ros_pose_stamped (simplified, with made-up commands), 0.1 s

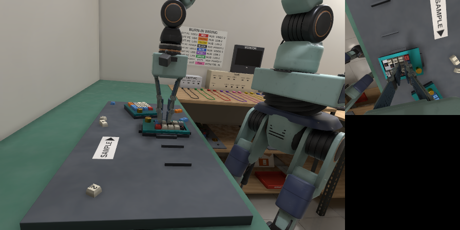R 452 -126 73, 0 1 -100, 92 -39 0, 12. Camera 748 374 253, -52 -80 -29, -85 52 10
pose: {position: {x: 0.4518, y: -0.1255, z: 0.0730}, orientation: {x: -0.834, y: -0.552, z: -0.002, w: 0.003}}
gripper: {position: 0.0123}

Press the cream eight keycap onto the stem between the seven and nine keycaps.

pose: {position: {x: 0.4518, y: -0.1248, z: 0.0705}, orientation: {x: -0.834, y: -0.551, z: -0.002, w: -0.002}}
gripper: {position: 0.0273}
